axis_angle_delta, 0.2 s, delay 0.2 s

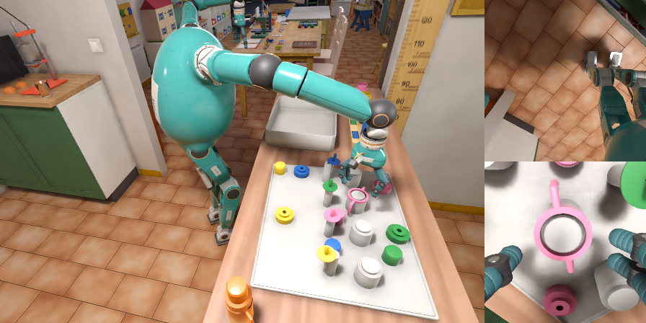R 284 -758 923, 1 0 -100, -33 94 -1, 72, tips 0 -45 145, 12 44 147, -12 44 147. L 329 330 1099, 0 -1 -100, 0 -100 1, 126, tips 0 75 145, 12 -74 147, -12 -74 147. Base. Camera -217 -1182 1475, 25 75 -61, 93 -36 -6

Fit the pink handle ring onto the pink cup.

right position: 0.0 0.0 -1.1; rotation: -0.95 0.20 0.25 0.1; gripper: 7.3; thumb: 0.0 0.0 0.0; index: 0.0 0.0 0.0; middle: 0.0 0.0 0.0
left position: 0.0 0.0 0.0
base: 0.0 0.0 0.0
